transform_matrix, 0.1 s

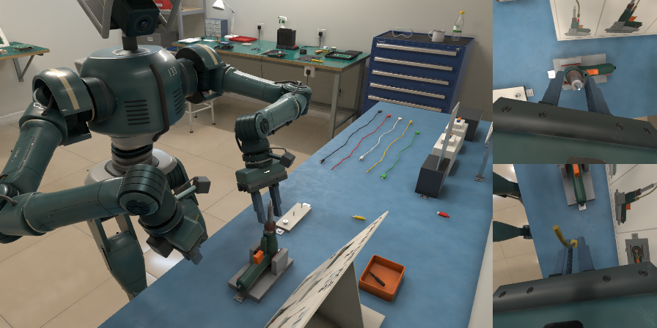R 508 -204 992, -5 41 -91, 99 13 1, 11. L 505 27 964, 34 -6 -94, -19 -98 0, 36. Base. Camera 954 -526 1477, -61 64 -47, 73 69 0
right matrix: -0.123 0.991 -0.046 0.508 0.902 0.131 0.411 -0.204 0.414 0.009 -0.910 0.992; gripper: 0.011
left matrix: 0.920 -0.188 0.343 0.505 -0.176 -0.982 -0.065 0.027 0.349 -0.001 -0.937 0.964; gripper: 0.036
base: 0.000 0.000 0.000

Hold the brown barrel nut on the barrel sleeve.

right gripper: 0.000
left matrix: 0.931 -0.188 0.314 0.505 -0.178 -0.982 -0.061 0.027 0.319 0.001 -0.948 0.962
